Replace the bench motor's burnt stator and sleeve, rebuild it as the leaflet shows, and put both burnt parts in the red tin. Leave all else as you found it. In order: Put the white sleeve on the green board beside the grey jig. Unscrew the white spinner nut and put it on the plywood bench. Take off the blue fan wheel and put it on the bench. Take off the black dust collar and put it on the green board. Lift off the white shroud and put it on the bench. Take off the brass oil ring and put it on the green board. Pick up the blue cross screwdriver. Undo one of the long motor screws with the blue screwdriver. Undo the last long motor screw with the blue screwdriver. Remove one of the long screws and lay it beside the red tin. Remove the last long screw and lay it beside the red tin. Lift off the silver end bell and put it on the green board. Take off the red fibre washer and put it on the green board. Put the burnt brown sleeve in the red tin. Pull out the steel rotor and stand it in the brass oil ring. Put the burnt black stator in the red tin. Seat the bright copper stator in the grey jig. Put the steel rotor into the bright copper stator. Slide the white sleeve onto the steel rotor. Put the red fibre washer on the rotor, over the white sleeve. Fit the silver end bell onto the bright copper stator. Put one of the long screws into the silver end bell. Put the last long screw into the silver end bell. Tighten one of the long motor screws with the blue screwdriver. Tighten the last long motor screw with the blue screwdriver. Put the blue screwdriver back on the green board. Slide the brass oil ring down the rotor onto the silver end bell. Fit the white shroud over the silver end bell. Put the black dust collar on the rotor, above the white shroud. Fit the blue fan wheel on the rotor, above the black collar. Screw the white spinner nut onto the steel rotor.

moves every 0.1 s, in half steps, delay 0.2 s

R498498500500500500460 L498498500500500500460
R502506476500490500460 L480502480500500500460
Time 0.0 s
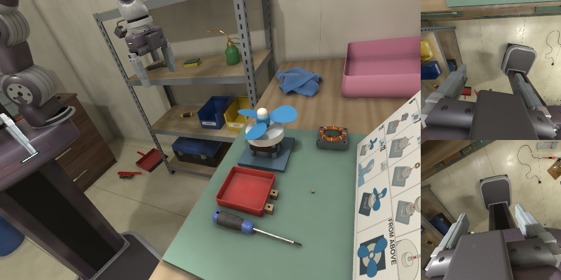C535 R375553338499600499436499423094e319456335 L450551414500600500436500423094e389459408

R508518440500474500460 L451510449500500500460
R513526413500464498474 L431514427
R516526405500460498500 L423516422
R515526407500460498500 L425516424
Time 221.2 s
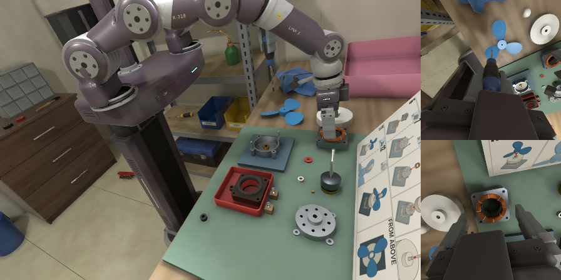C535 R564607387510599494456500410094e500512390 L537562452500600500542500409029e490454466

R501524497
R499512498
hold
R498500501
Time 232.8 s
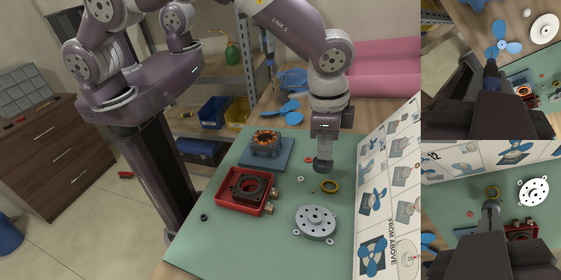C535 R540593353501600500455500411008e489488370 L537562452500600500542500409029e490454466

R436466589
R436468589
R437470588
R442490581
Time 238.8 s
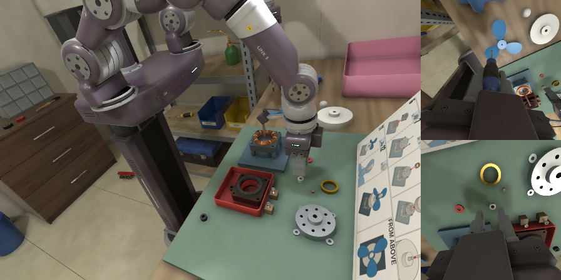C535 R532610356500600500455500411030e491497368 L537562452500600500542500409029e490454466

hold
R494524497
R493546495
R493544495
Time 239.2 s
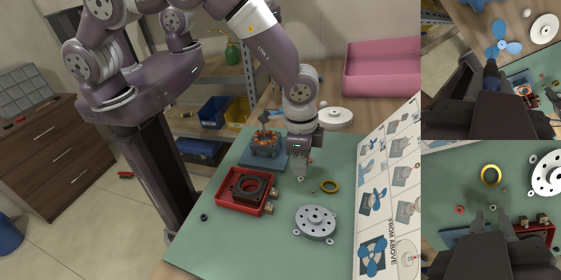C535 R532610356500600500455500411030e491498368 L537562452500600500542500409029e490454466

R496528498
R497512499
R497504502
hold
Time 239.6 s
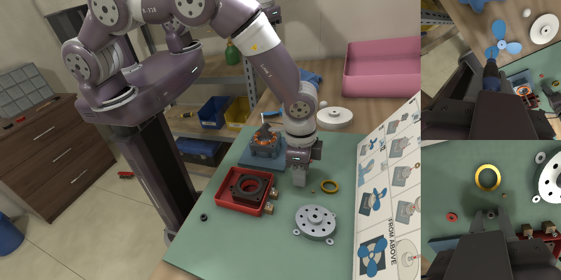C535 R531619355500600501455500411030e493504367 L537562452500600500542500409029e490454466

hold
R499498498498500501470
hold
R498498501
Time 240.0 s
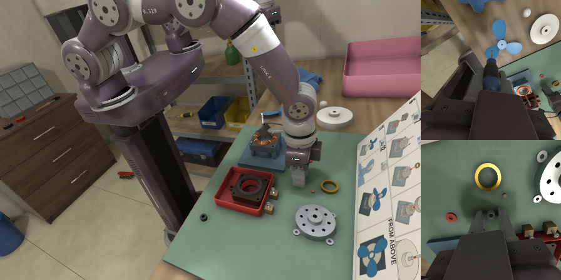C535 R531619355500600500455500411025e493505367 L537562452500600500542500409029e490454466

hold
hold
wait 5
R497482499
R495462503
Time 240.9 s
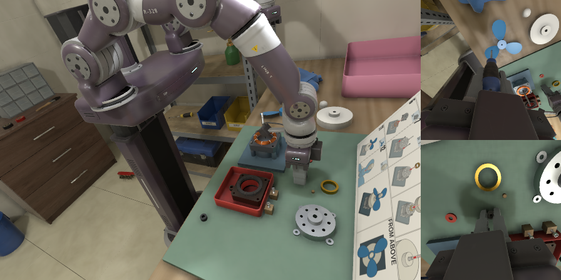C535 R531619355499600500455499411014e493505367 L537562452500600500542500409029e490454466

R488438520
R482420538
R476412550
R471414558
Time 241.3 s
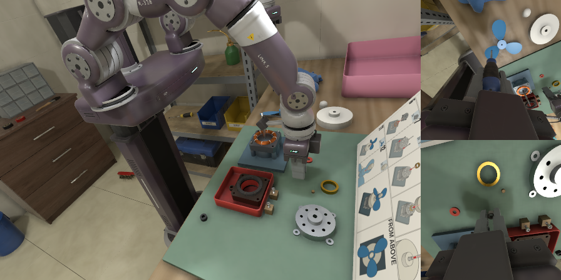C535 R530610357500600499455500411014e490494370 L537562452500600500542500409029e490454466

R469416563
R470416561
R470416561503500501500
R469422563
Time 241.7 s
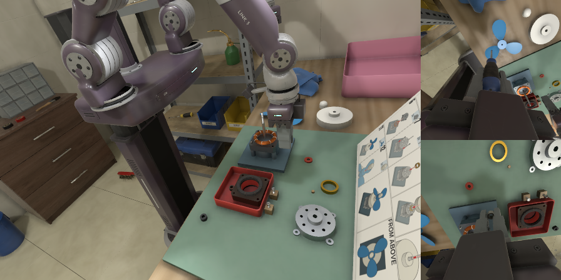C535 R525594368500600499455499411014e484481376 L537562452500600500542500409029e490454466

R463448574
R463476576
R474492551
R489498522
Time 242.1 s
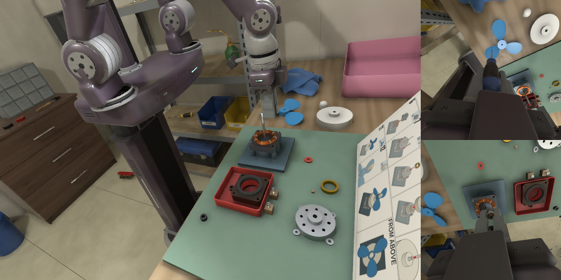C535 R519579381501600499455500411014e475468385 L537562452500600500542500409029e490454466

hold
hold
R497506499
R497512499
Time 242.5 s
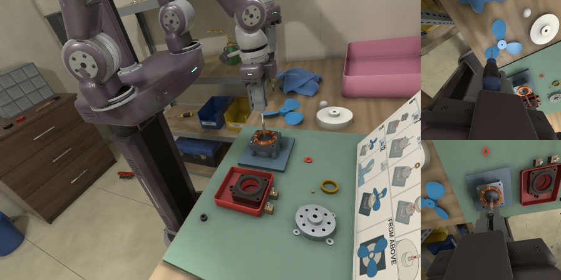C535 R516579388500600500455500411014e473467388 L537562452500600500542500409029e490454466

R498514501
R498510501
R497510499
R497512499
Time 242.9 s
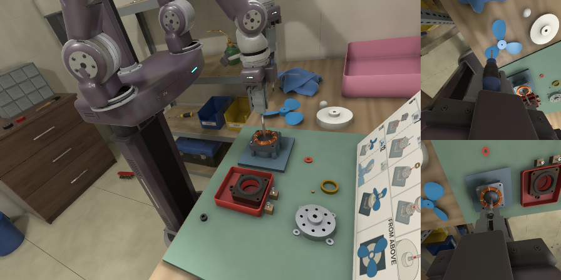C535 R516581388500600500455500411014e475469388 L537562452500600500542500409029e490454466

hold
hold
hold
R497524499
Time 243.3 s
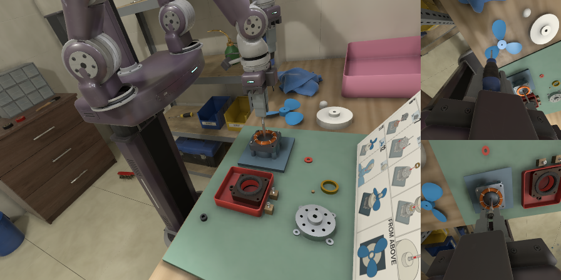C535 R516583388500600500455500411014e475470388 L537562452500600500542500409029e490454466

R497548499
R499560498
R497558499
R497558499
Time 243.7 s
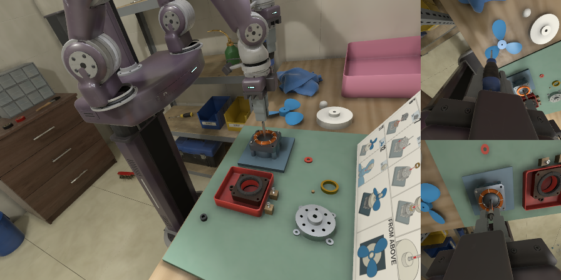C535 R516589388500600500455500411014e478473388 L536562452500600500542500409029e490454466

R498552501
R498536501
R497518499
R497506499
